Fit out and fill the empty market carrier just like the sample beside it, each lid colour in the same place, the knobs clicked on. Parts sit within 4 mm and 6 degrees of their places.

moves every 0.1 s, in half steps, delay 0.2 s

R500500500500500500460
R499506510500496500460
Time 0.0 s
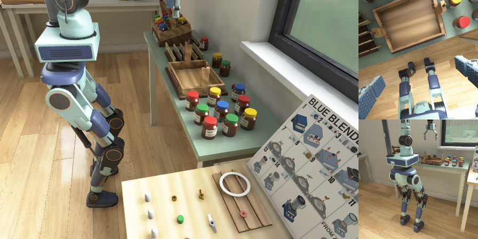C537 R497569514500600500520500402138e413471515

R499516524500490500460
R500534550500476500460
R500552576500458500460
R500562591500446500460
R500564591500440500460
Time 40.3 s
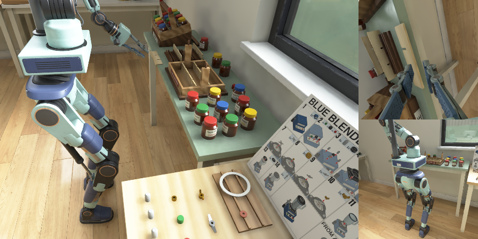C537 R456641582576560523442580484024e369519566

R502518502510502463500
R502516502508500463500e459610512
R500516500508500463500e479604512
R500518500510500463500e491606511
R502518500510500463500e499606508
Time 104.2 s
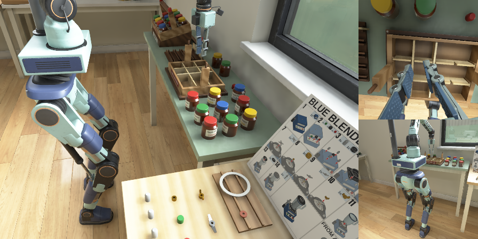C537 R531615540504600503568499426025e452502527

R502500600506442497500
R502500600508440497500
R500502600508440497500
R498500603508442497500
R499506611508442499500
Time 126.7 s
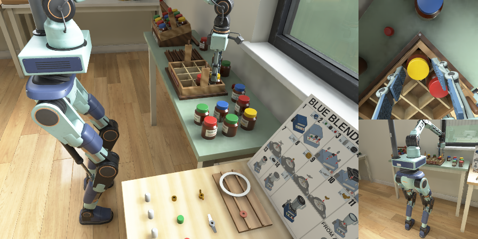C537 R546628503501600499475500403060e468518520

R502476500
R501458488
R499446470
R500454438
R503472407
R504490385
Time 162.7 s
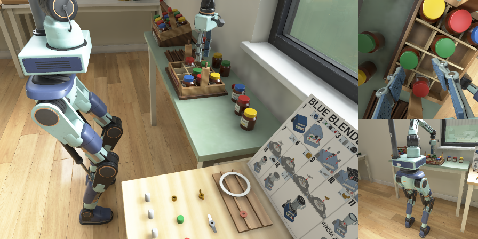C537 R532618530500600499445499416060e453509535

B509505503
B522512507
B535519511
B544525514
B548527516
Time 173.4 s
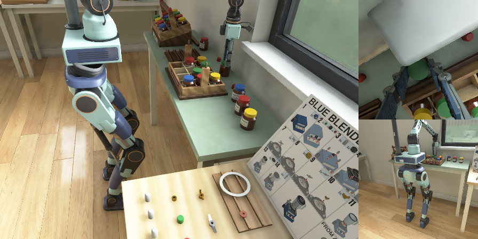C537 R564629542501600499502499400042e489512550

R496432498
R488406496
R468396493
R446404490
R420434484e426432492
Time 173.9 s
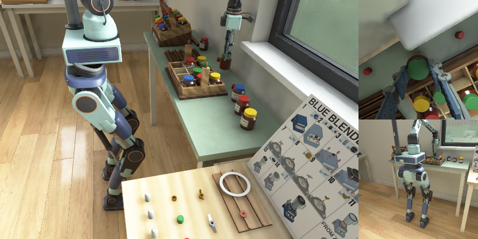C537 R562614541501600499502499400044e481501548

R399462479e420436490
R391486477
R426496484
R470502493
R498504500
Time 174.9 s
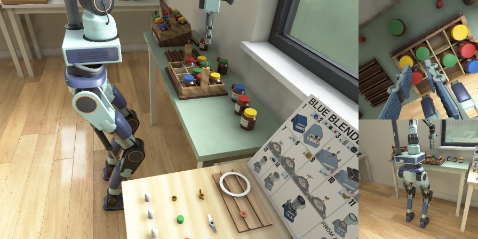C537 R537601536501600499502499400030e462485544

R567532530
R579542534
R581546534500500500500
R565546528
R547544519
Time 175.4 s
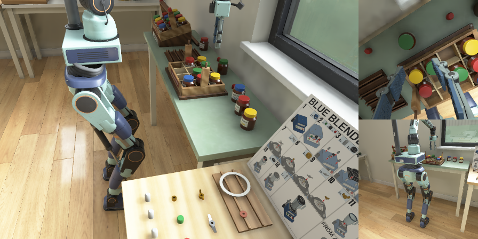C537 R555610544500600499502499400060e478499550

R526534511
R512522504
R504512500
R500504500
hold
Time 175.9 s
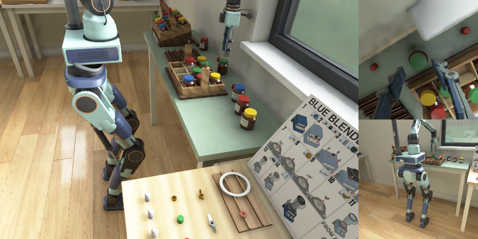C537 R562618547500600499502499400060e484506551

hold
hold
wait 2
R502500502
hold
hold
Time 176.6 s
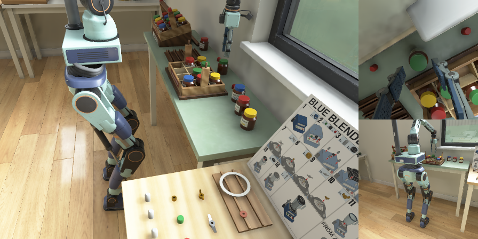C537 R562618547501600499502499400060e484506551

hold
R498514500
R496528500
R496542498
R498546498e510522512
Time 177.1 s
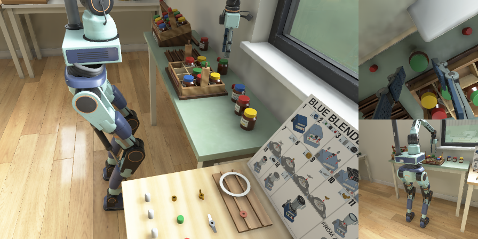C537 R562621547501600499502499400060e485507552

R500540500e510522512
R500528502e506514506
R500512500
hold
hold
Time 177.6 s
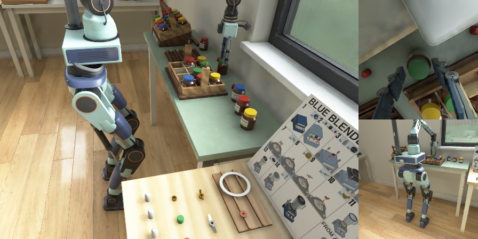C537 R561630547501600499502499400060e487512553

hold
R500500500500500500470
hold
hold
hold
hold
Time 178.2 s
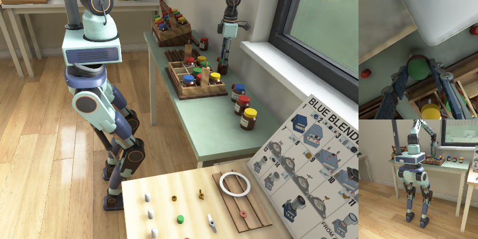C537 R561630547501600499502499400043e487512553

hold
R500498500
R500484500
R498464500
R494432494
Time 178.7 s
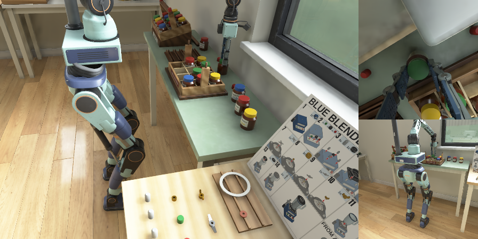C537 R561629547501600499502499400042e487511553

R484408486
R465400469
R447410457
R431426448
R416440444
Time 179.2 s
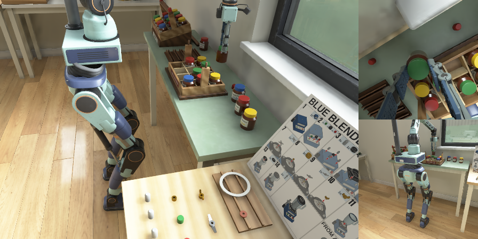C537 R553605540502600500502500400042e476496548

R403458453e421438470
R393472467
R388484489
R382494507
R385510527
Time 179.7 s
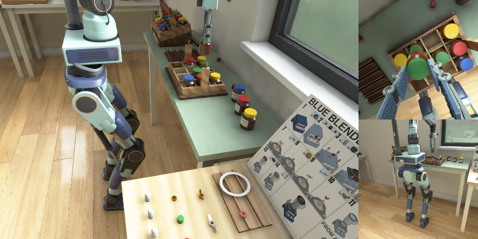C537 R528596531502600500502500400042e453479538

R399524537
R423540532
R449550523
R474544513
R490530504
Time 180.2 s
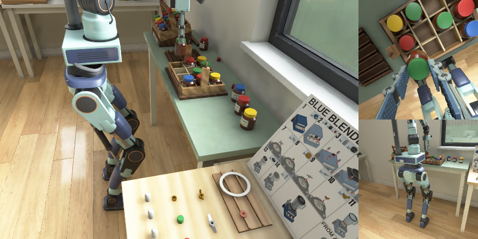C537 R504604538501600499502499400042e440473533

R498514500
hold
hold
hold
hold
R502516500
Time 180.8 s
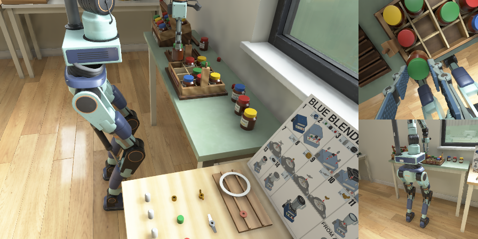C537 R503609539501600499502499400042e442474535

R502532500
R502540500
R502536500
R500532500
R500528500
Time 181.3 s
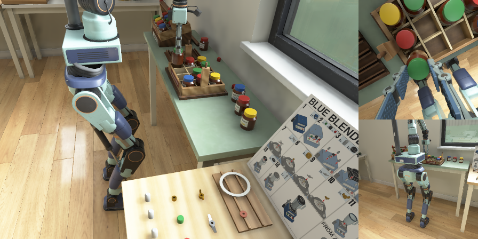C537 R504617539501600499502499400042e448477540

R500532500e525516519
R500538500
R498536500
R500526500
R500512500
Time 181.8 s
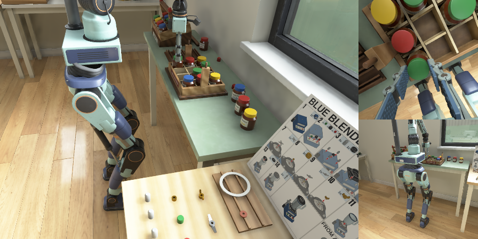C537 R504627539501600499502499400042e456482544

hold
hold
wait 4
R500500500500500500517
hold
hold
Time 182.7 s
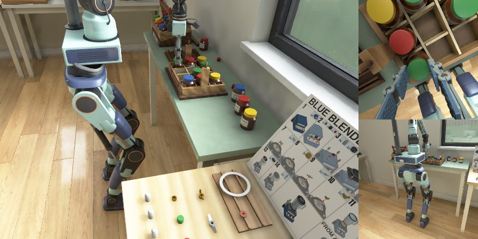C537 R504627539501600499502499400042e457482544

hold
R500494500
R500476500
R504452496
R512420486
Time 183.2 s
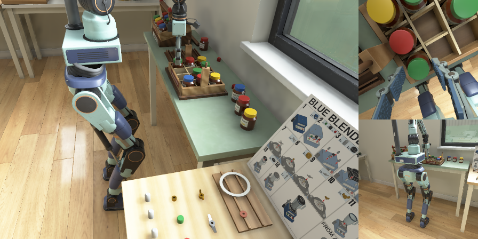C537 R504625539501600499502499400060e455481544

R525402465
R544406441
R562426420
R576450410
R583470406
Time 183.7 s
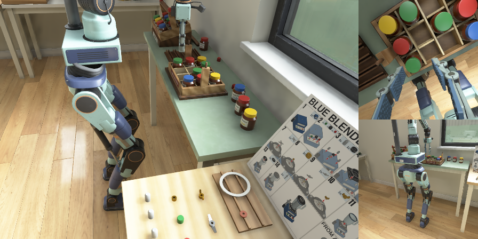C537 R513603527501600500502500400060e446475533

R589484405
R596492409e588540504
R600498415
R602502421
R606506425
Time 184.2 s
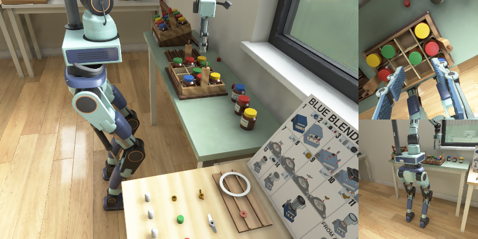C537 R537598503500600500502500400060e467484532

R608516433
R606534439
R595554447
R569570462
R543572479
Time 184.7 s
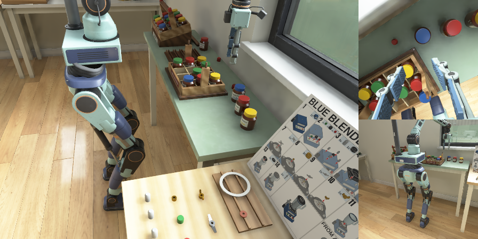C537 R563604487499600500502500400060e492504522

R522554491
R508532500
R500512502
hold
hold
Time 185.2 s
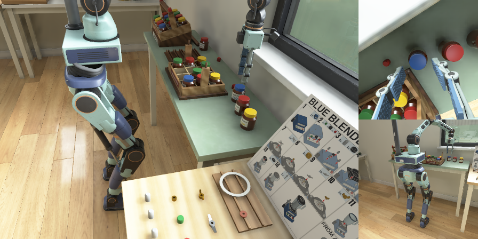C537 R571618482500600500502500400060e499513519

hold
R500514500e506510506
R500528500
R500544502
R500550502
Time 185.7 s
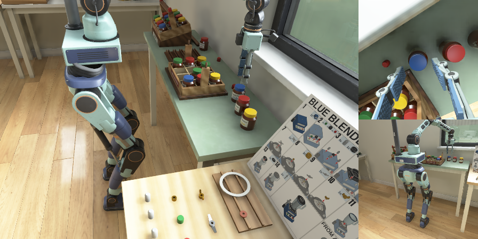C537 R571621483501600499502499400060e499514520

R500540500
R500528500
R500512500
hold
hold
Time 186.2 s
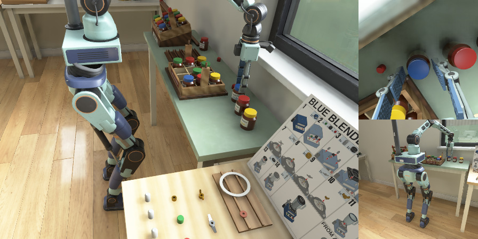C537 R571630483500600499502499400060e502518520

hold
R500500500500500500470
hold
hold
hold
hold
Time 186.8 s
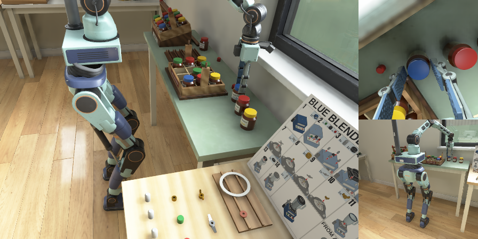C537 R571630483501600499502499400043e502518520

hold
hold
hold
R500492500
R500476500500502500500
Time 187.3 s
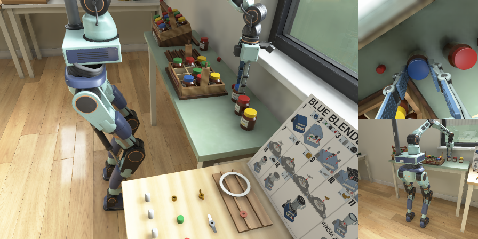C537 R571630483501600499502499400042e502518519

R498448506500504500500
R495420518500508500500
R487406540500514500500
R480414565500518500500e459450549
R470430585500520502500
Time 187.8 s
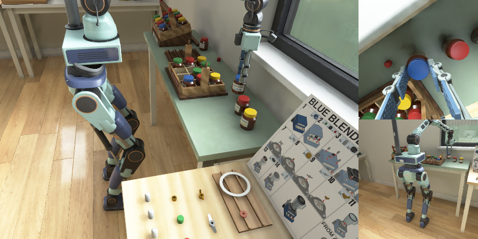C537 R569612489501600500493500400042e496509523

R463448597500522502500
R451464597500524502500
R435476596500524502500
R420484586500524502500
R406492573502524502500e421450540
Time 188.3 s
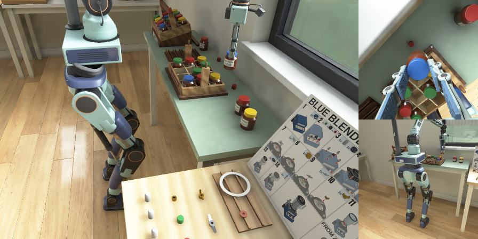C537 R555601514501600499472499404042e481496539

R397498555502522502500e421454528
R393502543500520502500
R401510533500518502500
R417524522500514502500
R446532512500508504500
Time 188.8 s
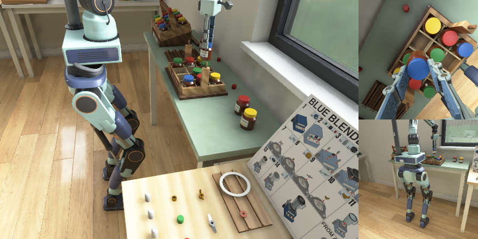C537 R528602527502600499454500411042e458483545

R474530505500504502500
R494520502
R498508500500502500500
R500500500
hold
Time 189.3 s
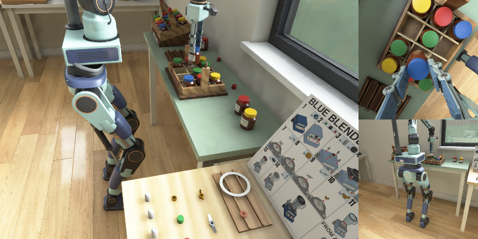C537 R523608528501600499451500413042e456482545

hold
R500516500
R500532500
R500542500
R500540500
R498534500500498498500
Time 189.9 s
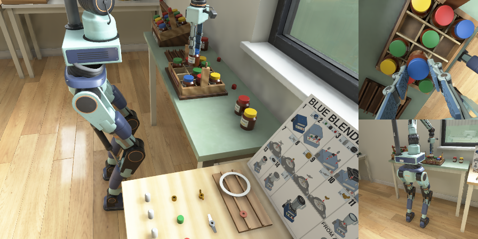C537 R523614528501600499451500413042e460485547

R500526500
R498532500500500500500
R500538500
R500536500
R500526500
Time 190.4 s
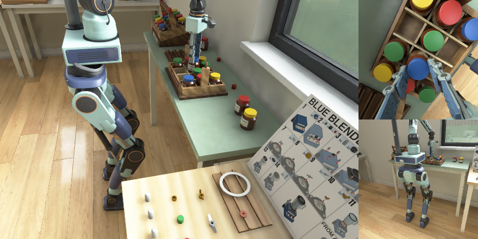C537 R523622528501600499452500413042e466489548

R500514500
hold
hold
R500498500
hold
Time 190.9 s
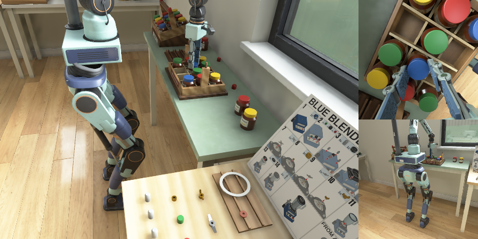C537 R523627528501600499452500413042e468490548

hold
hold
R500500500500500500518
hold
hold
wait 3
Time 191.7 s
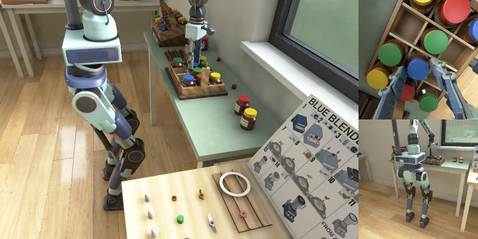C537 R523627528501600499452500413060e468490548

R500494500
R500478500
R508462494
R530448483
R555452466
R585470448
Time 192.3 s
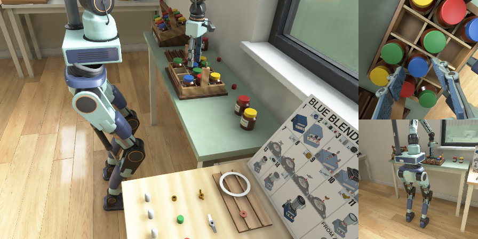C537 R525620526501600499452500413060e465488547

R600490433
R602500423
R596500413
R585500408e571552456
R577500398
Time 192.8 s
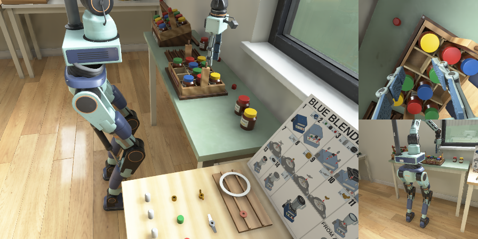C537 R548616511500600499452499412060e483498539

R565502390
R551500385
R541500379
R533500381
R523500391
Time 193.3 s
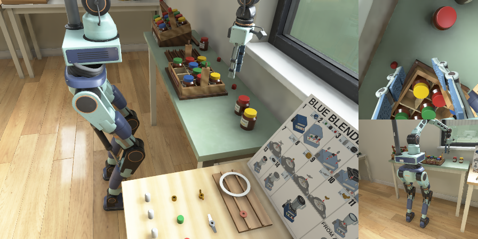C537 R567616479500600499452499412060e498511521

R516504418e519536449
R511512452e513528472
R505516478
R502508490498500500500
hold
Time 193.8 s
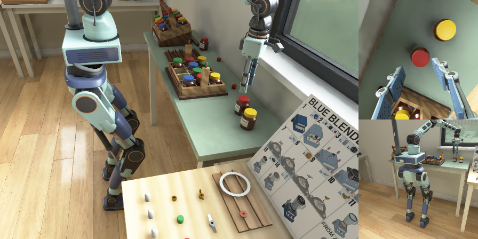C537 R571618460500600500452500412060e502520508

hold
R500512500
R498526500
R498542500
R500548500
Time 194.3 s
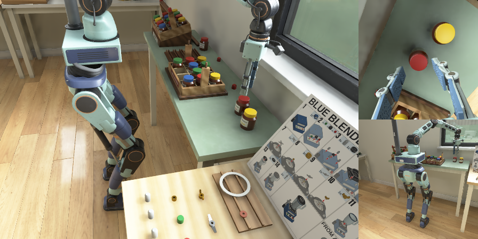C537 R571621459500600499452499412060e503521508

R500540500
R500526500
R500512500
hold
hold
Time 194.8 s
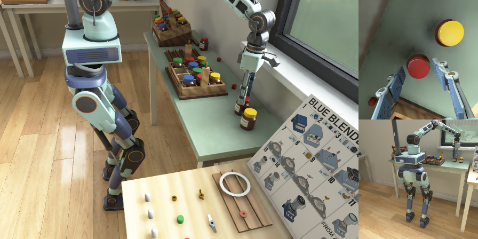C537 R570630459500600499452499412060e505525507

hold
R500500500500500498470
hold
hold
hold
hold
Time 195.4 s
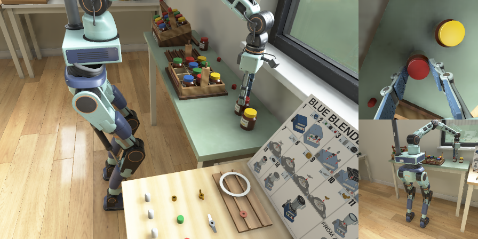C537 R570630459501600499452499412043e504525508

hold
R500490500
R500476500
R498448504
R494418512
